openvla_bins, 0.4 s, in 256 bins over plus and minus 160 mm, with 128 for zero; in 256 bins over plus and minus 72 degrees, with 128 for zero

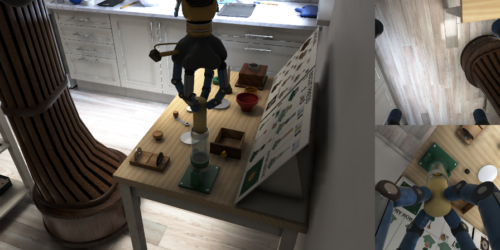R 32 -64 816, 3 82 57, 43 -52 74, 35, tips 0 -27 178, 27 0 178, 0 27 178, -28 0 178. L 48 -585 1591, 2 82 57, 29 54 -79, 195, tips 0 110 179, 110 0 179, 0 -110 179, -110 0 179. Base. Camera 1576, -3 -82 -57

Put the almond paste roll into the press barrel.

129 161 151 128 128 128 26 128 128 128 128 128 128 128 128 128 128 128 128 128 128 128 128 128 128 255 128 128 128 128 128 128 128 128 128 128 128 128 128 128 128
